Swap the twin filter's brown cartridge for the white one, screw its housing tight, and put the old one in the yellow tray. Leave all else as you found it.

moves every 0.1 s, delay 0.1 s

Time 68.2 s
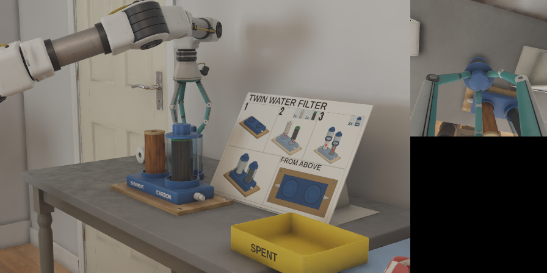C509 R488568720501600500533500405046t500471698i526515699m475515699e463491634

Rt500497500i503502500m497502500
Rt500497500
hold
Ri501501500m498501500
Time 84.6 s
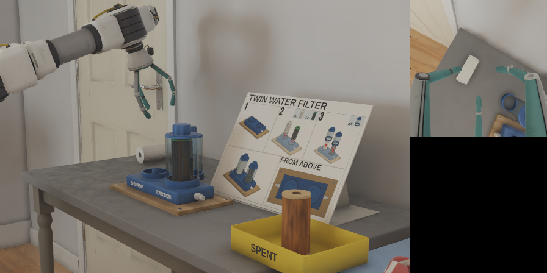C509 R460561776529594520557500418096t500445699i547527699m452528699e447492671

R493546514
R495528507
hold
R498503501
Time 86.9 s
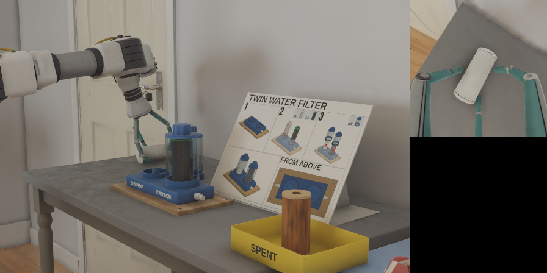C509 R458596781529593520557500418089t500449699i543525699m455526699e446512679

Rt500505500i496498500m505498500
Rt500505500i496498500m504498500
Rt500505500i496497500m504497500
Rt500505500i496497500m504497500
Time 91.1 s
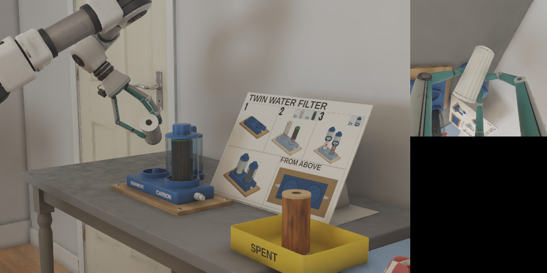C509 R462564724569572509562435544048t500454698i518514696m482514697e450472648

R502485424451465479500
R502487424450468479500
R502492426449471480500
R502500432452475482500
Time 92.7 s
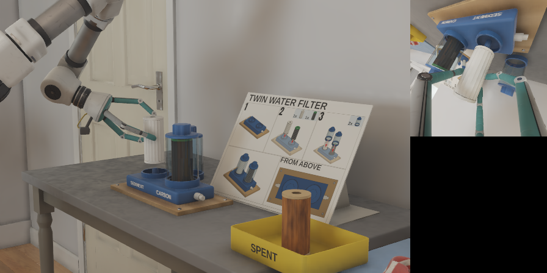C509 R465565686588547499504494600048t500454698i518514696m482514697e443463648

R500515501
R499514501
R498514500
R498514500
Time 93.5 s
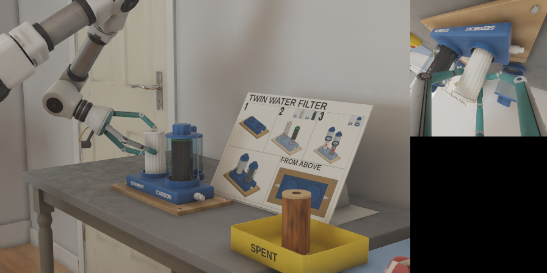C509 R466575686588547499504494600048t500454698i518514697m482514697e445470655

hold
Rt500531493i497486497m505485496
Rt500511498i500494499m501494499
Rt500499500i501500500m499500500
Rt500498500i502500500
Rt500498500i503500500m498500500
Rt500499500i503501500m497500500
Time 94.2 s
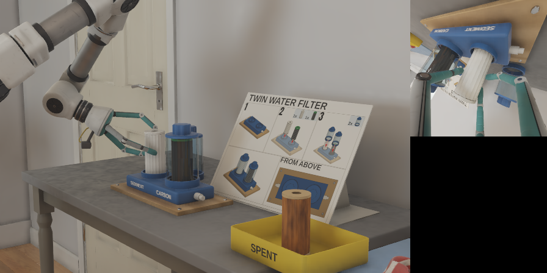C509 R466575686588547499504494600052t500452698i518515697m481516697e445470655

Rt500495501i508503501m492503501
Rt500488501i519508502m478509502
Rt500487501i524511502m476511502
Rt500493500i519508501m483508501
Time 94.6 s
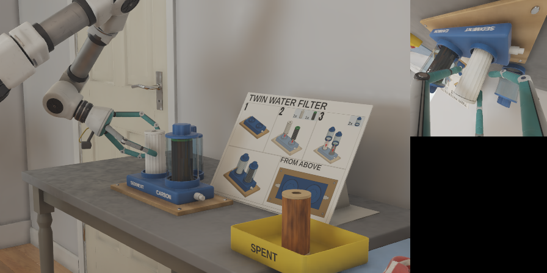C509 R466575686588547499504494600078t500442699i532521698m465522699e445470655

Rt500500501m493503500
Rt500503500
Rt500504500m499500500
Rt500504500
Rt500504500
Rt500503500
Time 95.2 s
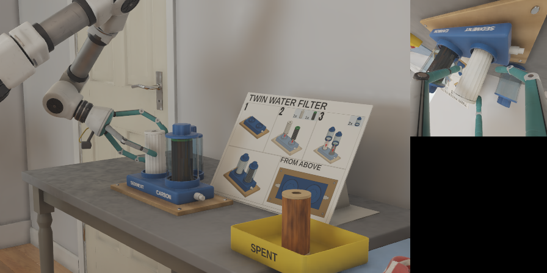C509 R466575686588547499504494600096t500443700i546527699m454527699e445470655

Ri501500501
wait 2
R489489499
R480478499
R473459500
R474445503
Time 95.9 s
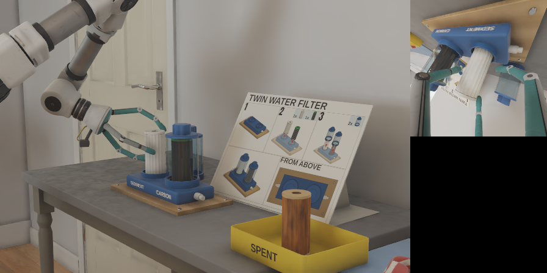C509 R462571686588547500504494600095t500445699i547527700m454527699e443466654

R487434509
R501430514500501502500
R516431522503503508500
R525435527508505516500
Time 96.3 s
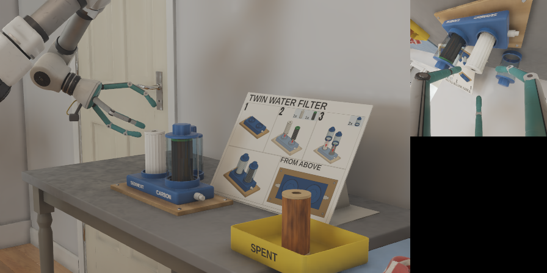C509 R459551689588548499504494600095t500445699i547527700m454527699e438453638

R531449530513509525500
R534464531516512533500e526521444
R535477532516516537500e528528464
R536484532516518539500
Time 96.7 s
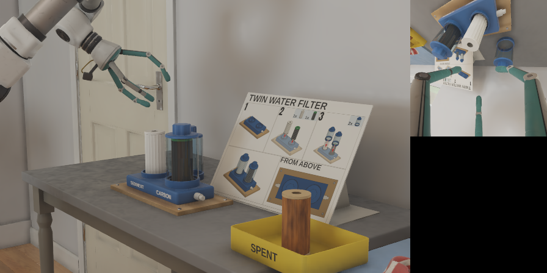C509 R466537697574568498516485598095t500445699i547527700m454527699e443455622

R536487532514520539500
R536490532512521539500
R537498533509522538500
R537511533506522536500
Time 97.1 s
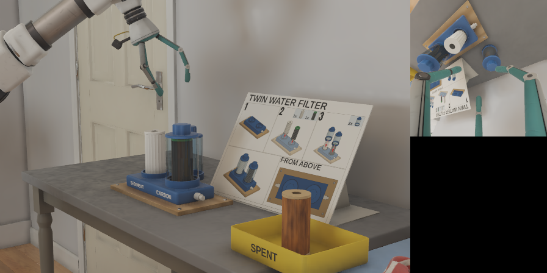C509 R476535707536593499545484588095t500445699i547527700m454527699e452465620

R532531530504517527500
R525547525502511517500e515538534
R516549517
R509540511
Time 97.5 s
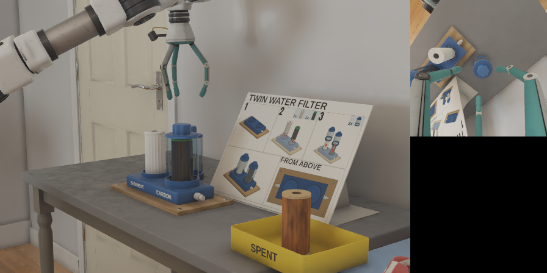C509 R485543717502600500565499576095t500445699i547527700m454527699e458478632

R504524506
hold
R499503501
hold
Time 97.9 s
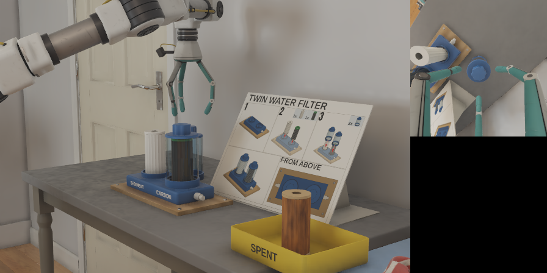C509 R488554720500600500566500575095t500445699i547527700m454527699e460483635

hold
R499508500t500506500i495498500m505497500
R499518500t500511500i490495500m510494500
R498526500t500512500i490494500m510494500
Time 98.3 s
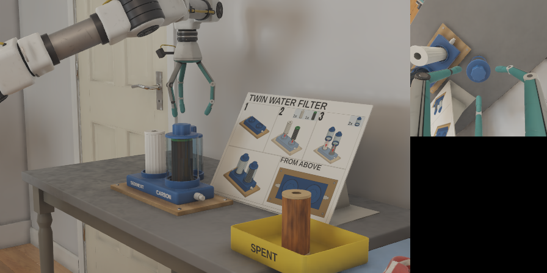C509 R488554721500600500566500575093t500447699i546526700m454527699e460484635

R498529500t500508499i490494498m510494499
R498527500t500501500i499499500m501499500
R499523500t500506499i493496499m506496499
R498515500t500500501i501501501m498501501
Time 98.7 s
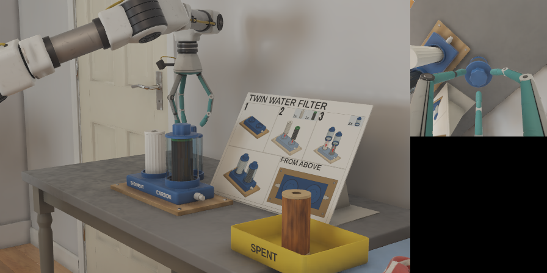C509 R488564721500600500566500575069t500458699i535520699m465520699e462488635

hold
hold
hold
R499499500
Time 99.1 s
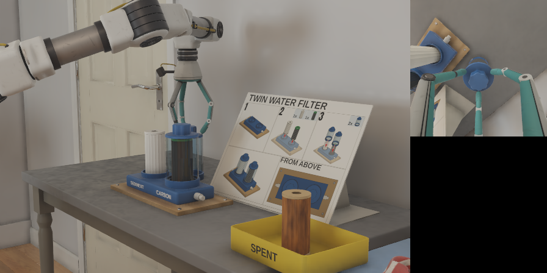C509 R488568720500600500566500575069t500459700i535520700m465521700e462489634

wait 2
Rt500503500i498498500m502498500
Rt500505500i496497500m504497500
Rt500506500i496497500m504497500
Rt500506500i495498500m505498500
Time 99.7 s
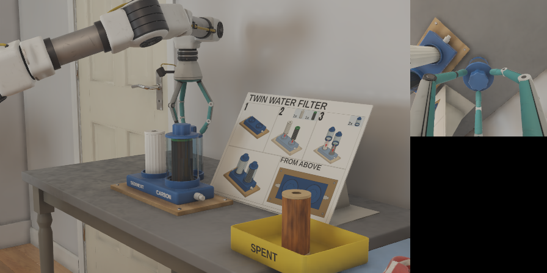C509 R488568720500600500566500575062t500462700i533518700m467519700e462489634

Rt500506500i495498500m505498500
Rt500506500i495498500m505498500
Rt500506500i495497500m505497500
Rt500506500i495497500m505497500
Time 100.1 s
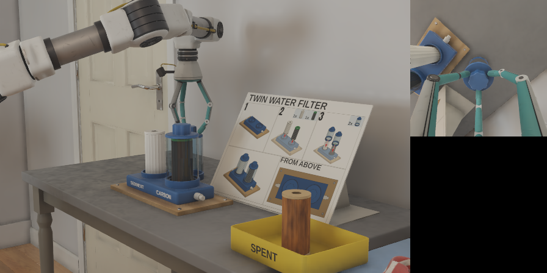C509 R488568720500600500566500575048t500470700i526516700m473516700e462489634

Rt500501500i495497500m505497500
Ri500499500m501499500
Rt500514496i485491495m515491495
Rt500528491i470483488m530483488
Rt500537486i458476480m541477481
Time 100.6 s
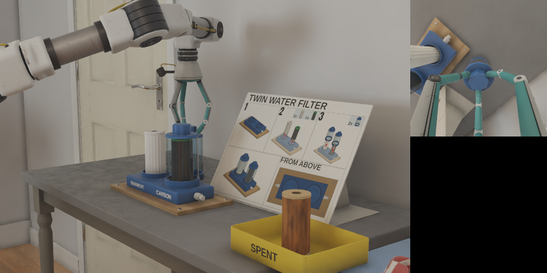C509 R488568720500600500566500575042t500473700i524514700m476514699e462489634

Rt500534487
Rt500532488i459474480m540476481
Rm540475481
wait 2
R498486499
R497471498e496489501
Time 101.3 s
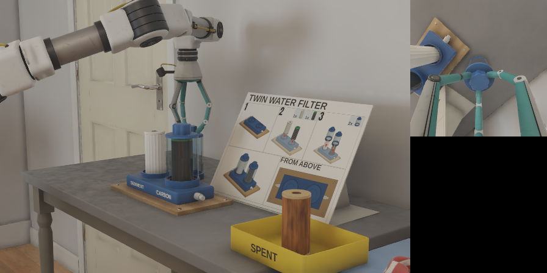C509 R488568721500600500566500575040t500475698i523515699m477514699e462489634

R496451497500499500500e493481501
R495437496e490476500
R495428496e488474502
R495425494500499500500e487474502
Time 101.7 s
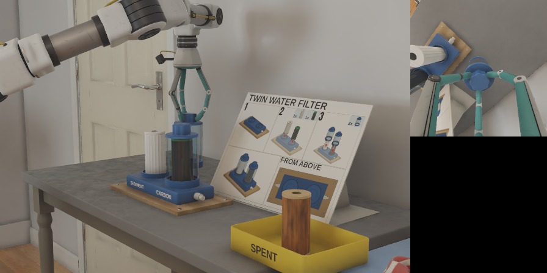C509 R487553719500600500566500575040t500475698i523515699m477514699e459482634

R492425490500498500500t500531489m541476481e487474500
R487429481500497500500e488474492
R480438469499495500500e490476476
R473450456499494500500e493479460
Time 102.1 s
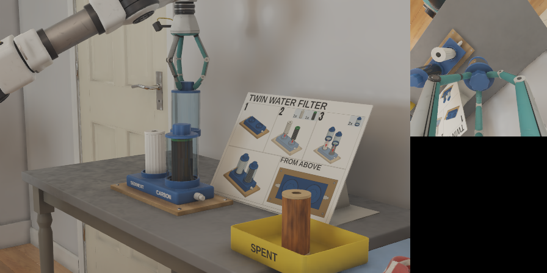C509 R486532717500600501564500577040t500475698i523515699m477514699e456475633

R467467445499492500500
R464481439500492500500
R463491438500491500500
R464497440499492501500e499508438
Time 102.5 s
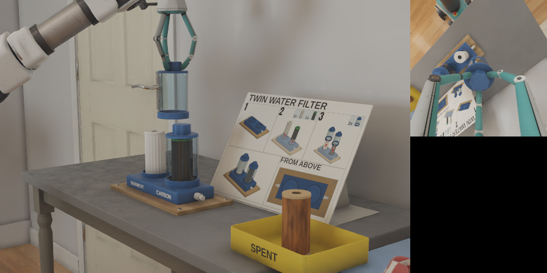C509 R476519701500600500558499582040t500475698i524515699m477514699e454469617

R470503453499494501500
R478508468499496501500
R488508484
R494505494
